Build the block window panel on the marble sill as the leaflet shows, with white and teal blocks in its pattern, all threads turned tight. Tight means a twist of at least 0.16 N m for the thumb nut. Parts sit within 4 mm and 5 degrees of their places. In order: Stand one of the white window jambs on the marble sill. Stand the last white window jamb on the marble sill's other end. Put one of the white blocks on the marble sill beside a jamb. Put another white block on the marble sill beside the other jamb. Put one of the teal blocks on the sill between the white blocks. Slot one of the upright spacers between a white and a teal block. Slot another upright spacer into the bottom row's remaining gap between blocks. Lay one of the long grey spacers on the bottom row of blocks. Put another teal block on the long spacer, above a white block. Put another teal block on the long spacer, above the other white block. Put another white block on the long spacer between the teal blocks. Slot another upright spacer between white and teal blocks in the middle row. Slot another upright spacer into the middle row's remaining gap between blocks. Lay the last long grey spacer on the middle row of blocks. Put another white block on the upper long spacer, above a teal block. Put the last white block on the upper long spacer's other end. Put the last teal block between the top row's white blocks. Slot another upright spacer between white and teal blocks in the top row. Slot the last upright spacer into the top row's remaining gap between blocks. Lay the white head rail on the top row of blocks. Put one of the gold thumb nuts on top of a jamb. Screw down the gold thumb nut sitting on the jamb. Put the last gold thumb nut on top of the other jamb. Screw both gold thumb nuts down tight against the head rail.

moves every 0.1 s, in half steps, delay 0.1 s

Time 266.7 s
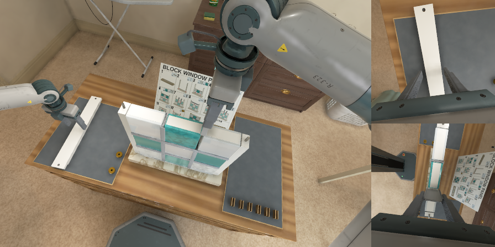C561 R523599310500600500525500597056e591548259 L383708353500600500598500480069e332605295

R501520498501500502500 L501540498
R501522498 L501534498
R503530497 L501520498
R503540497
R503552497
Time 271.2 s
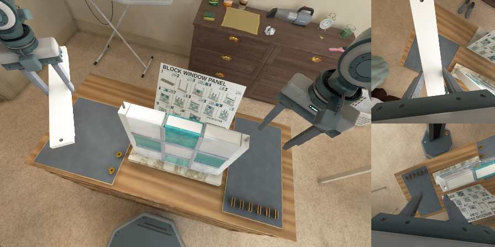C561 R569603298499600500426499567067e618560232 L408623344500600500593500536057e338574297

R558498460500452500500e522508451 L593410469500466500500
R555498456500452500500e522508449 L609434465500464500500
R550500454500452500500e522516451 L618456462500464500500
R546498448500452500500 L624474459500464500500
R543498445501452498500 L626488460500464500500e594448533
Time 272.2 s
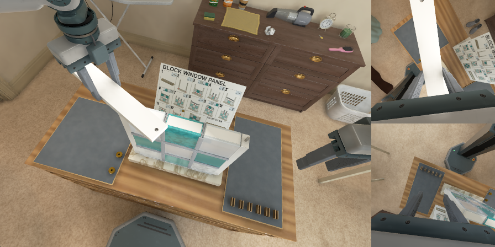C561 R590603277500600500400500500067e628569209 L455604329499600500563500578057e374548309

R527516447499462498500 L626498460499466498500e619464512
R517528464498474499500 L626498460500466500500e622466507
R507536481 L625498463502466499500e625470502
R500528494498494501500 L623500463501468498500e621474497
R497514497500498500500 L615506465501472498500e616480494
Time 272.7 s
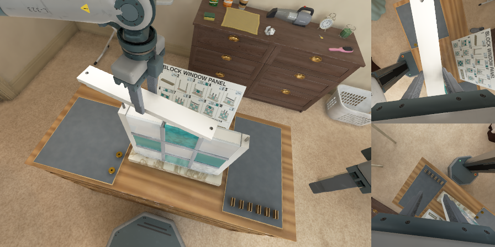C561 R596608268500600500403500475067e631576199 L484605321499600500539501592057e400540311

R495502497 L601514469499480498500e604492495
L583520472499488498500
L563524479
L544520486
L523512492
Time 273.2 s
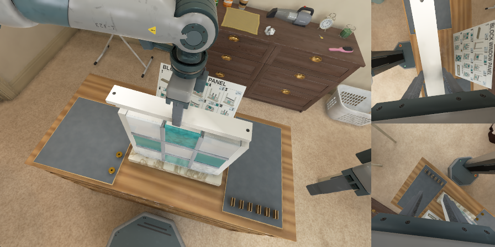C561 R596610267500600500403500474067e632577199 L504608315499600500526501597057e421538310

L507504496
hold
hold
L497496497
hold
hold
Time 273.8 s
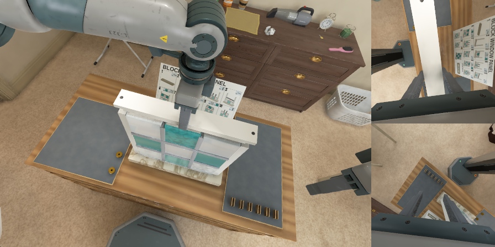C561 R596610268500600500403500474067e632577199 L509610314500600500526500597057e424539311

R496498499
R492496500 L493498498
R492496500
hold
hold
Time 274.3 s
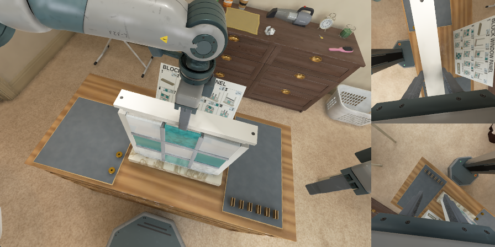C561 R596610268500600500403500474067e632577199 L509610314500600500526500597057e423539311

R498498499
hold
L497498497
L497502497
L497508497
L497512497500498500500
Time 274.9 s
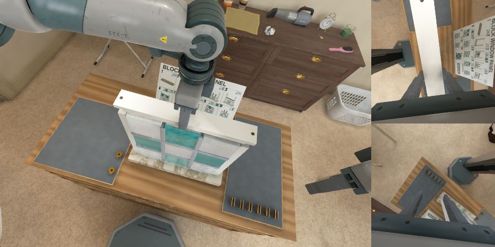C561 R596610268500600500403500474067e632577199 L509610314500600500526500597057e423539311

L498512499
L498512499
L498512499
L495514497
L495516497
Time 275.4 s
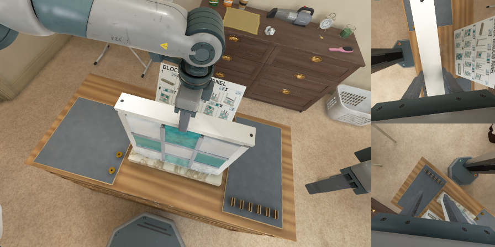C561 R596610268500600500403500474067e632577199 L509614314500600500525500597057e424540312

L495518497
L498520499
L498520499
L498516499
hold
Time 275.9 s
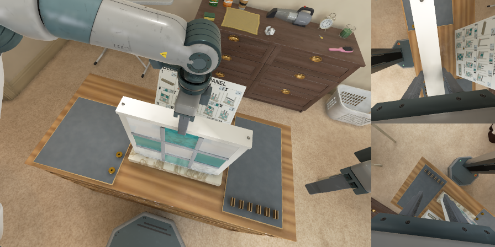C561 R595610268500600500403500474067e632577199 L509618314500600500525500597057e424542313

L496502499502500499500
hold
hold
L498502499500500500510
hold
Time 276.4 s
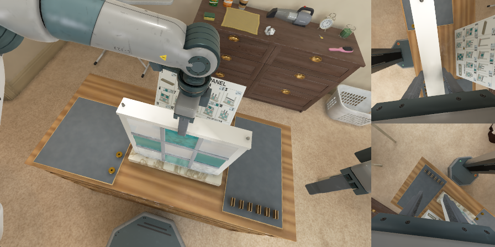C561 R595610268500600500403500474067e632577199 L509619314500600500525500597057e424542313

hold
hold
hold
L495482497
L495460497e501482487
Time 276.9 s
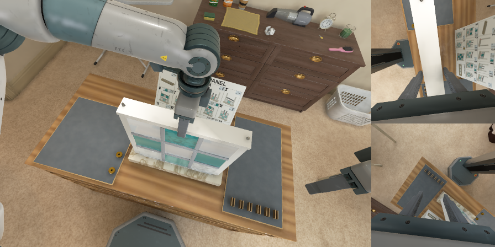C561 R595610268500600500403500474067e632577199 L509620314500600500525500597067e424542313

L480440503
L458432507
L422446517
L391464525
L368480533e382504500
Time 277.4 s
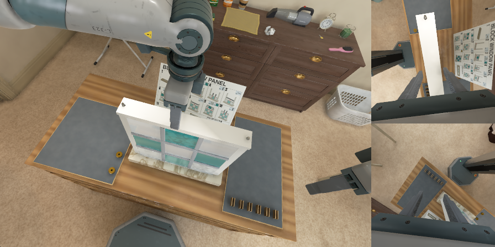C561 R596610268500600500403500474067e632577199 L501609316500600500525500597067e418538311

L362486535
L362486533
L365488530
L366488532e384524483
L364488532e387524478
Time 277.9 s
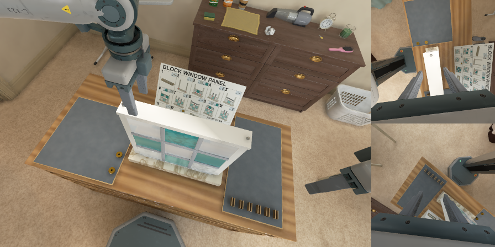C561 R595610268500600500403500474067e632577199 L472606323500600500525500597067e390540310

L363494530e388530474
L364504526e392538475
L377534514
L397566501
L429600482
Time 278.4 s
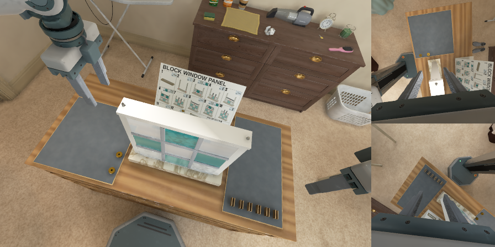C561 R595610268500600500403500474067e632577199 L444608329500600500525500597067e365548304

L458618468e453556502
L479626460e471550508
L488630456e483550513
L492630455e488554518
L492630455e491556521
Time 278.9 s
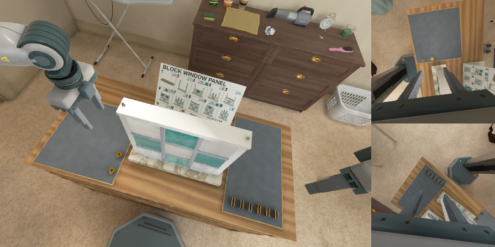C561 R595610268500600500403500474067e632577199 L436634322499600500525500597067e354560304

L490630455e495558522
L491630457e500560525
L493630456e503562526
L493628456e507566527
L492628455e512570528
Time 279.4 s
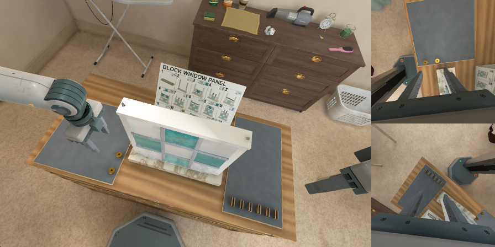C561 R595610268500600500403500474067e632577199 L435660314499600500525500597067e353572309

L492628455e512574528
L490630455e515578527
L491630457e519584526
L492622461e514588521
L493610467e507600512
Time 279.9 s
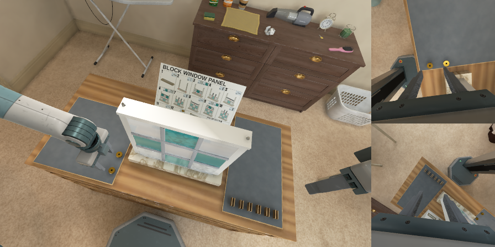C561 R595610268500600500403500474067e632577199 L433691304499600500525500597067e356588315

L494590479e501588504
L497568488
L497542495
L499518498
hold
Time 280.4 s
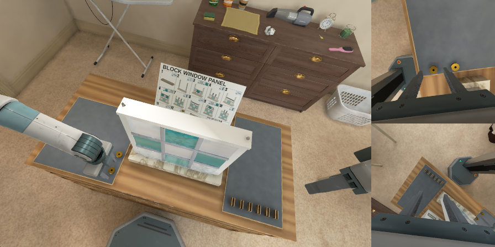C561 R595610268500600500403500474067e632577199 L433708301500600500525500597067e357605317

hold
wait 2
L498516499500502500475
L498532501
L500546500
L500542500
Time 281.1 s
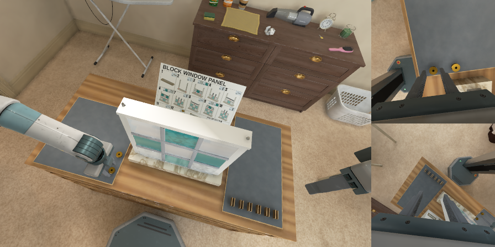C561 R595610268500600500403500474067e632577199 L433710301500600500525500597042e358607317

L499528498
hold
hold
L498500499
hold
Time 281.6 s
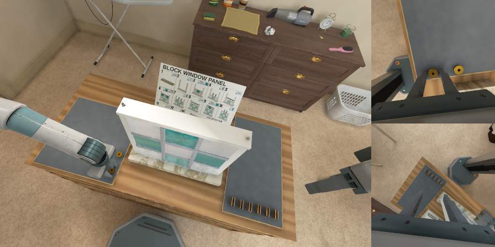C561 R595610268500600500403500474067e632577199 L433716301500600500526500597042e359611317

hold
hold
hold
L500500500
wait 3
L498498499502500499460
L498498499502500499460
L498498499500500500471
